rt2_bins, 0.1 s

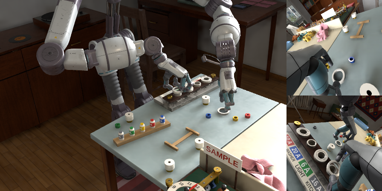R 534 -109 847, 1 0 -100, 94 34 1, 30, tips 23 23 136, 24 92 137, 9 55 79. L 748 -30 818, 0 -1 -100, -77 64 -1, 36, tips 23 -20 140, 23 -96 141, 9 -55 93. Base. Camera 1504 -1176 1673, -65 57 -51, 68 73 -6

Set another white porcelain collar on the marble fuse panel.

0 128 128 126 128 128 128 223 129 128 127 128 128 128 128 128 128 128 128 128 128 128 128 177 128 128 128 128 128 128 128 128 128 128 128 128
